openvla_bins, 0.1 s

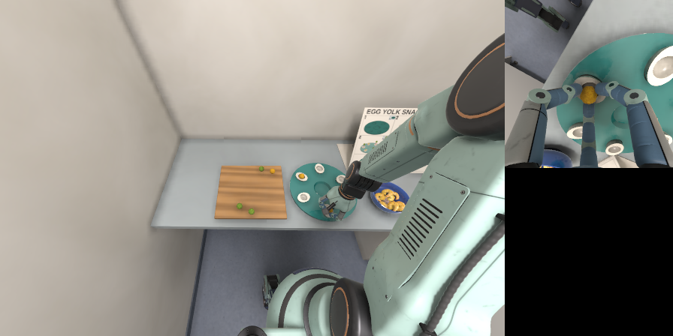R 314 168 681, 0 58 82, -10 -81 57, 22, tips 0 -20 146, 17 9 146, -16 9 146. Base. Head 0 54. Camera 642, 0 -58 -81

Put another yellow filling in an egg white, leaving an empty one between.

128 128 128 128 128 128 45 128 126 128 130 129 128 126 129 128 128 128 128 128 128
